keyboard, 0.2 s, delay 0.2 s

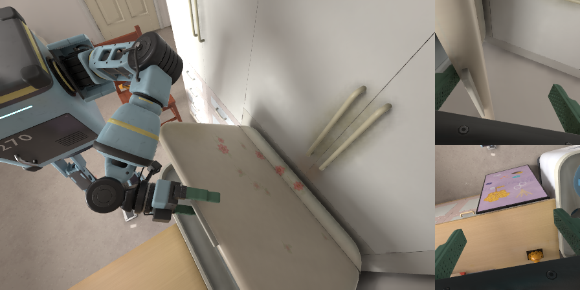R -507 232 187, 0 100 0, 85 0 52, 110. L -38 470 117, 93 35 -4, 36 -93 3, 110. Camera 1638, -2 86 51, 100 2 0

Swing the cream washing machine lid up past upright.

L> d28 r32 w23 k3 q3 l2
